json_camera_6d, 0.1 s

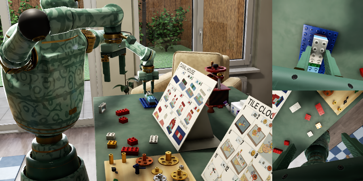R -78 -59 1162, 4 96 28, -40 27 -88, 110. L 70 7 1776, 3 96 29, 99 -8 15, 31. Base. Camera 560, -4 -96 -27
{"right": {"position": [-0.078, -0.059, 1.162], "rotation": [0.915, 0.076, -0.396, -0.401, 0.267, -0.876], "gripper": 0.110}, "left": {"position": [0.070, 0.007, 1.776], "rotation": [-0.167, -0.280, 0.945, 0.985, -0.080, 0.151], "gripper": 0.031}, "base": [0.000, 0.000, 0.000]}

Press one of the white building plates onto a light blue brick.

{"right": {"position": [-0.077, -0.058, 1.162], "rotation": [0.915, 0.076, -0.396, -0.401, 0.267, -0.876], "gripper": 0.110}, "left": {"position": [0.070, 0.009, 1.777], "rotation": [-0.168, -0.279, 0.945, 0.985, -0.080, 0.151], "gripper": 0.000}, "base": [0.000, 0.000, 0.000]}
